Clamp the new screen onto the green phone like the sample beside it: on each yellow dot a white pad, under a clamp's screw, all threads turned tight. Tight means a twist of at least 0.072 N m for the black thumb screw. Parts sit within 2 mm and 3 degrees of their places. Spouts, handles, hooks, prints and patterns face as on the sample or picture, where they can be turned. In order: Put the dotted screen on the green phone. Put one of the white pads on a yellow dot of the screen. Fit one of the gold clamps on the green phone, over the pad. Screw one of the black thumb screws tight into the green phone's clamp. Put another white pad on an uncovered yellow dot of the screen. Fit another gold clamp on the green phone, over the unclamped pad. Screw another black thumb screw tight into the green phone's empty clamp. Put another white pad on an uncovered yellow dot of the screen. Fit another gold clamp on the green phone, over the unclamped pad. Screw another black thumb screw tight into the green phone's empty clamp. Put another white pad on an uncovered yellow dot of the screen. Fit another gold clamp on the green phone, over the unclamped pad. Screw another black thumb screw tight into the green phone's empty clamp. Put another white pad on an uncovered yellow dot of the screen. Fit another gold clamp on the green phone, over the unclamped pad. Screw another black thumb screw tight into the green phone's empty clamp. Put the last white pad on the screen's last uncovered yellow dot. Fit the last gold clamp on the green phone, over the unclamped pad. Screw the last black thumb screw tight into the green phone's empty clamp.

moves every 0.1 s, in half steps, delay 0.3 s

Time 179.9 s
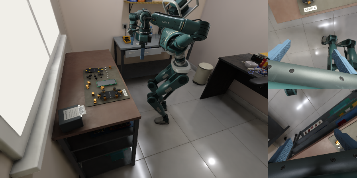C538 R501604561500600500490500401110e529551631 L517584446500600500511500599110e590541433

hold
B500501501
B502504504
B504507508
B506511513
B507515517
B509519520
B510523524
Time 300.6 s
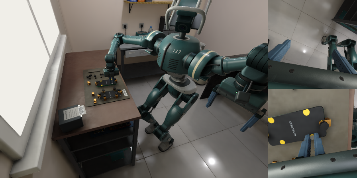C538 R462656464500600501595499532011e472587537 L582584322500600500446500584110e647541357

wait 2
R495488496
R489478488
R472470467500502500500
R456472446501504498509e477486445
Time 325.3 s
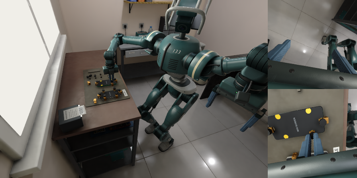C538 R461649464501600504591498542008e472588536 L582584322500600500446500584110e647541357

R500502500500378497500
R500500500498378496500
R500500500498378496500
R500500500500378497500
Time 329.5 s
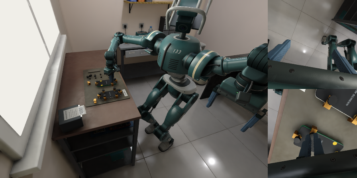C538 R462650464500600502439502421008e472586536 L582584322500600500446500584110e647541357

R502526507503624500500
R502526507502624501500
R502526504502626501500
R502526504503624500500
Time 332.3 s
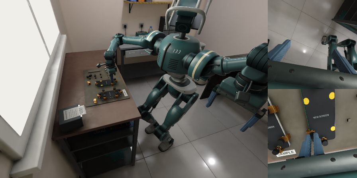C538 R461649464501600504455497589008e472588536 L582584322500600500446500584110e647541357

R500502500501376496500
R500500500499378494500e498490499
R500500500498378496500
R500500500498378496500
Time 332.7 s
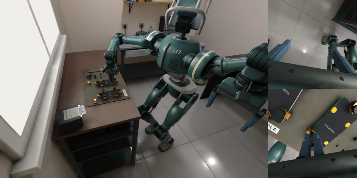C538 R462649464500600504402500520008e472587536 L582584322500600500446500584110e647541357

R500500500500378497500
R500500500500378497500
R500500500500376497500
R500500500500378497500e500496500
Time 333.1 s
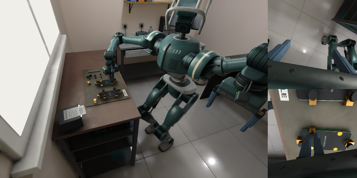C538 R462649464501600504423503436008e471586536 L582584322500600500446500584110e647541357

R500500500500376497500
R500500500501378496500
R500502500501380496500
R500502500500392497500e498490499
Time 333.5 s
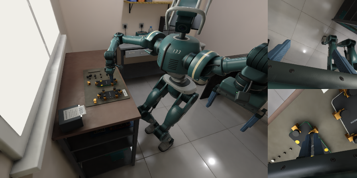C538 R462649464500600504502504400008e472586536 L582584322500600500446500584110e647541357

R500500500500412497500
R500498500500448497500
hold
R500502500500496500500
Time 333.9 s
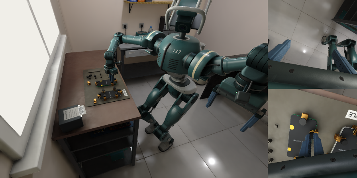C538 R462649464500600504577502436008e471585536 L582584322500600500446500584110e647541357

hold
R500500500
hold
hold
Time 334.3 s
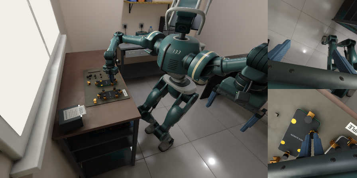C538 R461649464501600504590501456008e471585535 L582584322500600500446500584110e647541357

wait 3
R502508504
R503518505500506500500
R502520504499536502500
R501522506502568501500
R501524506502598501500
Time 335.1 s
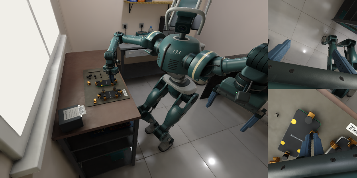C538 R462650464501600503590501456008e471585536 L582584322500600500446500584110e647541357

R502524507503616500500
R502524507503624500500
R502524507504624501500
R502524507504624501500e500506497
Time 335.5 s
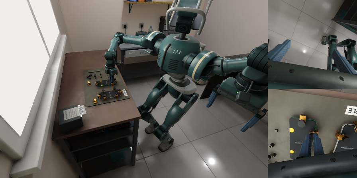C538 R462650464500600502554502416008e472586536 L582584322500600500446500584110e647541357

R502524507504624501500e500504500
R502524507504626501500e500506500
R502524507504626501500e500512500
R502524507503624500500e500510497
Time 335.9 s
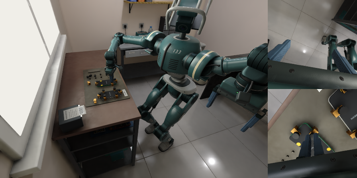C538 R462650464500600502469502405009e472587536 L582584322500600500446500584110e647541357

R502524507503624500500
R504524508503624500500
R504524508503624500500
R504524508503626500500
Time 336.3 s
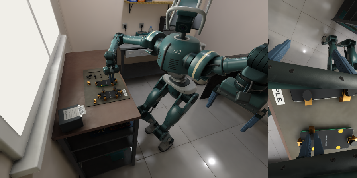C538 R462650464500600502406500465009e472587536 L582584322500600500446500584110e647541357

R504524508504626501500
R504524508504624501500e500506497
R504524508503624500500e500504497
R504524508503624500500e500504500
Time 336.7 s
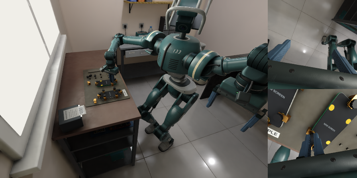C538 R461650464500600502415499552009e472588537 L582584322500600500446500584110e647541357

R505524507503624500500
R505524507503624500500
R505524507503626500500
R503524505504626498500
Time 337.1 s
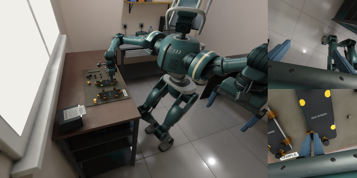C538 R461650464500600502487498599008e472588537 L582584322500600500446500584110e647541357

R503524505504622498500
R503524505503608500500
R503522505503590500500
R502510501504554498500e497496495
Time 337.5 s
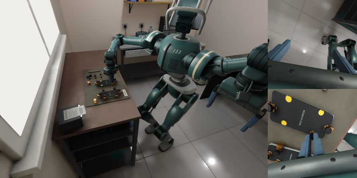C538 R461650464500600502570499572008e472590537 L582584322500600500446500584110e647541357

R501496498503516497500e496494492
R500494497501472498500
R501496498500438497500
R500500500500410497500
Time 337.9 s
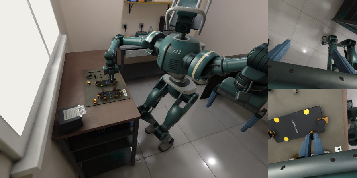C538 R462650464500600503596499527008e472590537 L582584322500600500446500584110e647541357

R500500500500392497500
R500500500500382497500e498492499
R501500498500380497500
R500500500500380497500
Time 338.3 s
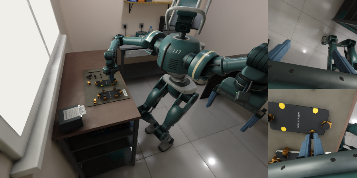C538 R462649464501600503571497570008e472590536 L582584322500600500446500584110e647541357

R500500500500382497500
R500500500498382496500
R500500500499382494500e498492499
R500500500500382497500
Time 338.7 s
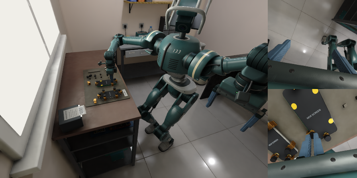C538 R462649464501600504492496600008e472589536 L582584322500600500446500584110e647541357

R500500500500382497500
R500502500498382496500
R500502500498382496500
R500500500500382497500
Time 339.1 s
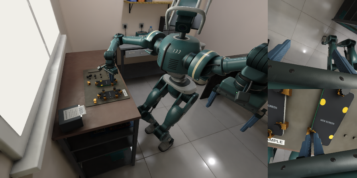C538 R462649464501600504419498559008e472588536 L582584322500600500446500584110e647541357

R500500500500380497500e498492499
R500500500501382496500
R499500502501382496500
R500500500498380496500
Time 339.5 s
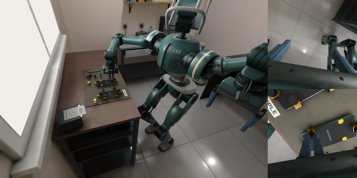C538 R462649464501600504403502477008e472588536 L582584322500600500446500584110e647541357

R500500500498382496500
R500500500499382494500e498492499
R500500500501384496500
R500500500500398497500
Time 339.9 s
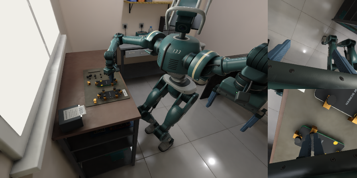C538 R462649464501600504455504411008e472587536 L582584322500600500446500584110e647541357

R500500500500418497500
R500500500500452497500
hold
hold
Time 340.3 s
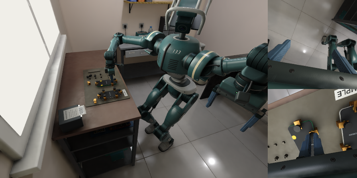C538 R462649464501600504531504405008e471587535 L582584322500600500446500584110e647541357

hold
R500502500500500500517
hold
R500500500
hold
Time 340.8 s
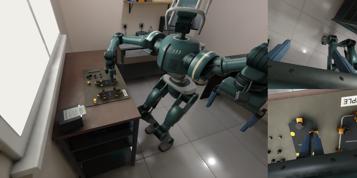C538 R462649464501600505543504410008e471587535 L582584322500600500446500584110e647541357

hold
hold
R500502500497500500500
R499506502496500502500
R499510502496500502500
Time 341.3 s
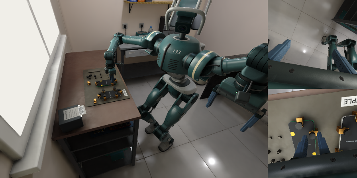C538 R462649464501600505544504410025e471587535 L582584322500600500446500584110e647541357

R500512500497500500500
R500510500497500500500
R499508502
hold
